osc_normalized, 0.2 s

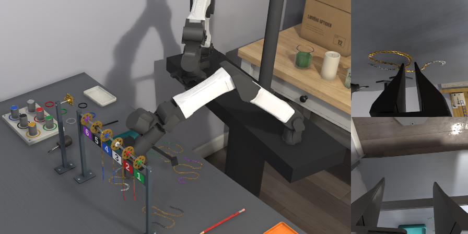R 270 7 953, 4 1 -100, 0 100 1, 75. L 658 209 863, 65 -18 -74, 26 96 0, 15. Camera 1196 1385 1982, -42 -71 -57, -87 50 3

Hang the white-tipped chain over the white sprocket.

[0.000, 0.000, 0.000, 0.000, 0.000, 0.000, -1.00, 0.008, -0.001, 0.000, -0.001, -0.008, 0.000, 0.59]
